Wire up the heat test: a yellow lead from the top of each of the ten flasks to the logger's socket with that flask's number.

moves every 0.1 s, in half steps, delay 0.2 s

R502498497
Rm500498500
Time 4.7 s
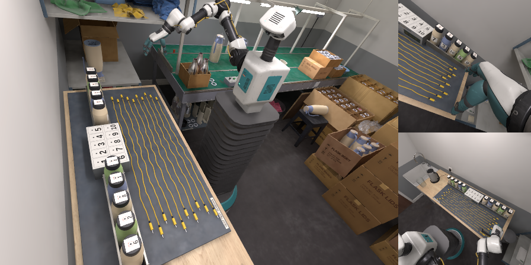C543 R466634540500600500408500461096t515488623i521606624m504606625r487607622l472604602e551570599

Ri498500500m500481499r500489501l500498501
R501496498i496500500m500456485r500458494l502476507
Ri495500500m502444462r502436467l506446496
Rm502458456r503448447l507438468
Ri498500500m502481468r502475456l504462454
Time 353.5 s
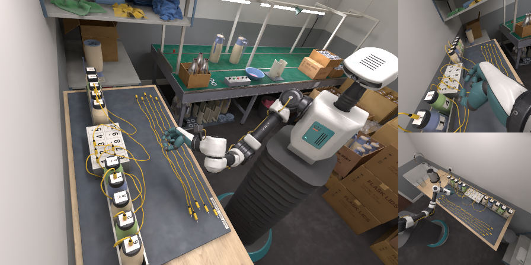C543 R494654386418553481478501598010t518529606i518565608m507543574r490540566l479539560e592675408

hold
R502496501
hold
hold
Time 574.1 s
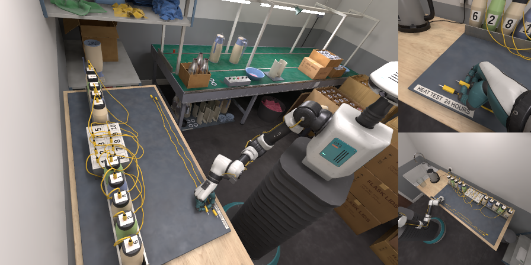C543 R553717351523587457413499452000t520536603i519559604m506544569r490541561l478540556e623692434

hold
hold
Rt498500501i500500502
Rt498505499i500496500m500500499r500500499l500501499
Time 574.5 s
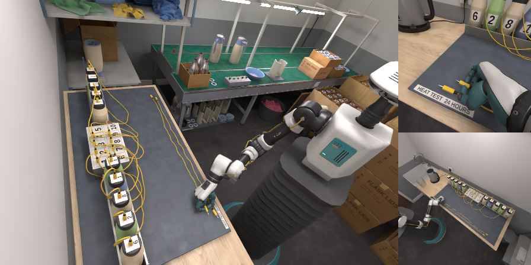C543 R553717351522587457412499452000t520536604i519559604m507543571r490540564l479539558e623692434

Rt499510497i501492498m500500497r500500497l500500497
Rt499511496i501491497
Rm500500497r500500497l501500498
Ri502490497m500500497r500500497l501501498
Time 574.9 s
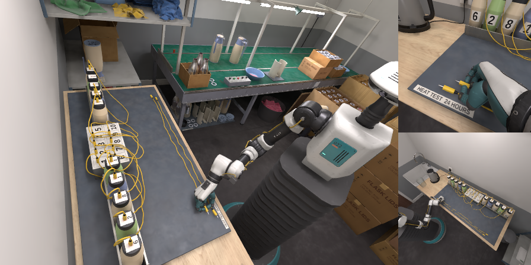C543 R553717351522587457412499452000t520537603i519559604m507543570r490541563l479540557e623692434

Rm500500497l501501498
Rt500511496m500500497r500501497l500500498
R504514500l500500498
R505506498m500501498r500501498
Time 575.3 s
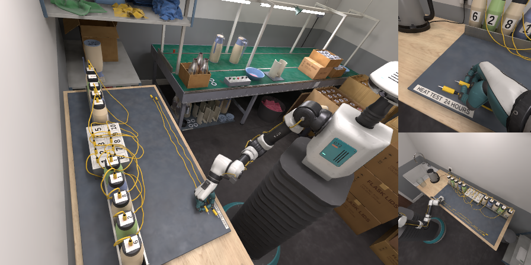C543 R552717351522587457412498452000t520537604i520559605m507543566r490540559l479540554e623692434

R503496497
R503488497t500511495i501489495r500501499l500501499
R501474496
R501454496t500508496i500491496m500501499r499501499
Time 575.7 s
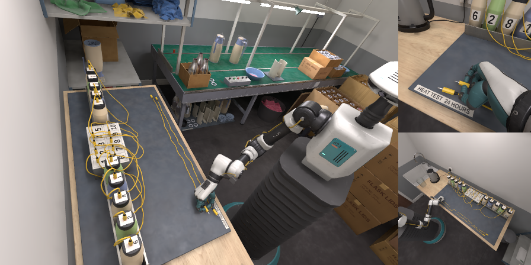C543 R553716351523588458412500452000t519538605i520559607m507544564r490541557l479540552e623692434

R499440497504496508500t500504498i500495498r499501499l500501499
R499434497511488521500
R494436498519482535500
R487442500523478541500t500505498
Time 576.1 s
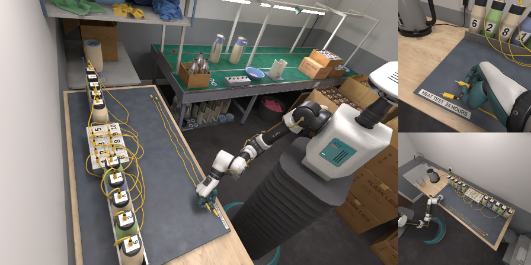C543 R552709351522588459413499451000t518538605i518559607m507545563r490542556l478541551e620691434

R476450502525478543500
R466456505525476543500
R460462509525476543500
R458466510525478543500
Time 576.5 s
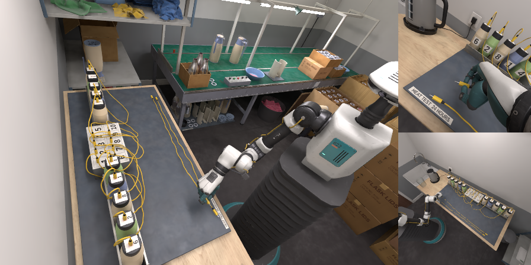C543 R549697351502597474423485438000t518537605i519559607m507545563r490543556l478542551e619692427

R459468508525478543500t501506497i501494497
R459468508525478543500
R459470508524476545500
R458472510524476545500
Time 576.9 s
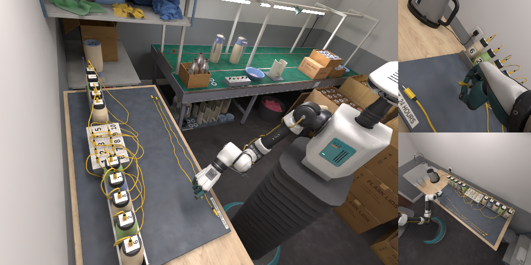C543 R537690354471595491444476421000t518538606i519558607m507545563r490543556l478542551e615691423

R456474509526478546500
R456474509525478543500i501495498
R458474510525478543500
R457474512525476543500
